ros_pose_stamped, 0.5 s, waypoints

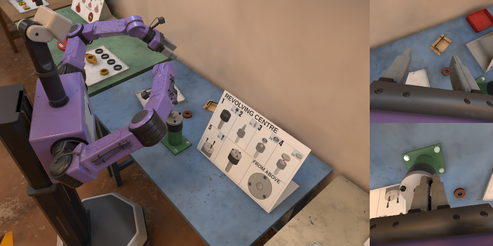R 436 50 977, 0 0 -100, -35 94 0, 8. L 528 315 1102, 75 -15 -65, -19 -98 0, 68. Base. Camera 281 -899 1883, 17 68 -71, 97 -25 -1
right_pose: {position: {x: 0.4363, y: 0.0496, z: 0.9772}, orientation: {x: 0.177, y: -0.984, z: -0.001, w: 0.001}}
right_gripper: {position: 0.0085}
left_pose: {position: {x: 0.5283, y: 0.3146, z: 1.1018}, orientation: {x: 0.903, y: -0.087, z: 0.419, w: 0.041}}
left_gripper: {position: 0.0676}
base: {forward: 0.0000, left: 0.0000, turn_left: 0.000}

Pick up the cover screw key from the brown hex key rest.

right_pose: {position: {x: 0.4373, y: 0.0497, z: 0.9780}, orientation: {x: -0.362, y: -0.932, z: -0.001, w: -0.001}}
right_gripper: {position: 0.0003}
left_pose: {position: {x: 0.5287, y: 0.3140, z: 1.1018}, orientation: {x: 0.903, y: -0.087, z: 0.418, w: 0.041}}
